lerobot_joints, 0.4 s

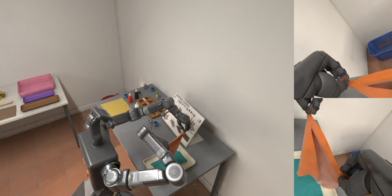R joints 112 36 -82 131 78 -115 136, 393 -135 278, 17 14 -98, 72 -70 2, 0, tips 16 46 121, 21 57 125, 4 54 124, -13 52 121, -27 54 109. L joints 89 2 -48 61 75 -75 -15, 590 -101 324, 10 -20 -97, -41 89 -22, 0, tips 14 -43 123, 21 -55 126, 4 -54 125, -13 -50 122, -28 -52 109. Torso joints 267. Base. Camera -76 -811 1281, 38 72 -58, 87 -49 -2
{"right_j1.pos": 111.9, "right_j2.pos": 36.1, "right_j3.pos": -82.1, "right_j4.pos": 131.0, "right_j5.pos": 77.9, "right_j6.pos": -115.2, "right_j7.pos": 135.8, "right_grip.pos": 0, "right_thumb_x.pos": 15.5, "right_thumb_y.pos": 46.1, "right_thumb_z.pos": 120.9, "right_index_x.pos": 20.7, "right_index_y.pos": 56.8, "right_index_z.pos": 124.9, "right_middle_x.pos": 3.8, "right_middle_y.pos": 53.9, "right_middle_z.pos": 123.6, "right_ring_x.pos": -12.6, "right_ring_y.pos": 51.7, "right_ring_z.pos": 121.4, "right_little_x.pos": -27.2, "right_little_y.pos": 54.1, "right_little_z.pos": 109.4, "left_j1.pos": 89.4, "left_j2.pos": 2.0, "left_j3.pos": -47.6, "left_j4.pos": 60.6, "left_j5.pos": 75.1, "left_j6.pos": -74.9, "left_j7.pos": -14.7, "left_grip.pos": 0, "left_thumb_x.pos": 13.8, "left_thumb_y.pos": -43.2, "left_thumb_z.pos": 122.7, "left_index_x.pos": 20.5, "left_index_y.pos": -55.0, "left_index_z.pos": 125.5, "left_middle_x.pos": 4.3, "left_middle_y.pos": -54.2, "left_middle_z.pos": 124.7, "left_ring_x.pos": -12.6, "left_ring_y.pos": -50.0, "left_ring_z.pos": 121.8, "left_little_x.pos": -27.5, "left_little_y.pos": -51.6, "left_little_z.pos": 109.2, "t1.pos": 266.6, "forward.pos": 0.0, "left.pos": 0.0, "turn_left.pos": 0.0}

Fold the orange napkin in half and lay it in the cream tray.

{"right_j1.pos": 122.1, "right_j2.pos": 29.9, "right_j3.pos": -89.3, "right_j4.pos": 125.4, "right_j5.pos": 90.0, "right_j6.pos": -115.2, "right_j7.pos": 134.4, "right_grip.pos": 0, "right_thumb_x.pos": 16.4, "right_thumb_y.pos": 52.3, "right_thumb_z.pos": 118.7, "right_index_x.pos": 20.1, "right_index_y.pos": 48.2, "right_index_z.pos": 121.7, "right_middle_x.pos": 3.9, "right_middle_y.pos": 52.6, "right_middle_z.pos": 123.0, "right_ring_x.pos": -12.6, "right_ring_y.pos": 51.8, "right_ring_z.pos": 121.4, "right_little_x.pos": -27.1, "right_little_y.pos": 54.0, "right_little_z.pos": 109.4, "left_j1.pos": 88.5, "left_j2.pos": -1.3, "left_j3.pos": -47.0, "left_j4.pos": 54.1, "left_j5.pos": 77.2, "left_j6.pos": -73.4, "left_j7.pos": -23.2, "left_grip.pos": 0, "left_thumb_x.pos": 16.3, "left_thumb_y.pos": -55.5, "left_thumb_z.pos": 117.7, "left_index_x.pos": 19.9, "left_index_y.pos": -45.0, "left_index_z.pos": 121.7, "left_middle_x.pos": 4.5, "left_middle_y.pos": -50.5, "left_middle_z.pos": 122.8, "left_ring_x.pos": -12.6, "left_ring_y.pos": -49.8, "left_ring_z.pos": 121.7, "left_little_x.pos": -27.4, "left_little_y.pos": -51.5, "left_little_z.pos": 109.2, "t1.pos": 267.4, "forward.pos": 0.0, "left.pos": 0.1, "turn_left.pos": 0.0}
